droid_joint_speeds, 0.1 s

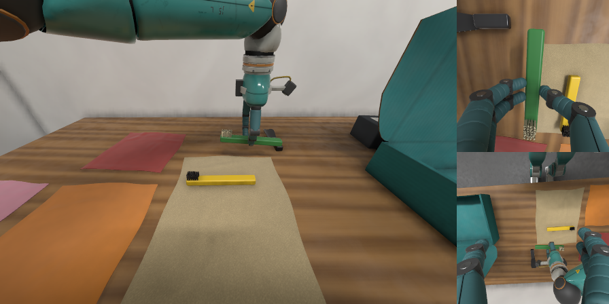R joints 102 61 -50 113 117 -110 -7, 344 -141 1176, 0 0 -100, 0 100 0, 126, tips 0 -75 146, 12 74 147, -12 74 147. L joints 85 8 -58 50 -116 90 -126, 545 -56 880, 6 0 -100, -100 1 -6, 17, tips 0 17 146, 12 -17 146, -12 -17 146. Torso joints 483. Base. Head 0 33. Camera 197 0 1059, 84 0 -55, 0 -100 0

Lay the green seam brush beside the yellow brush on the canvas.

[-0.02, 0.07, -0.44, -0.10, -0.16, 0.30, -0.32, 0.10, 0.000, 0.070, 0.000, 0.000, -0.070, 0.000, 0.000, -0.070, 0.000, -0.28, 0.23, 0.00, 0.53, 0.01, 0.02, 0.18, 0.98, 0.000, 0.000, 0.000, 0.000, 0.000, 0.000, 0.000, 0.000, 0.000, 0.017, 0.000, 0.000, 0.00, 0.00, 0.00]
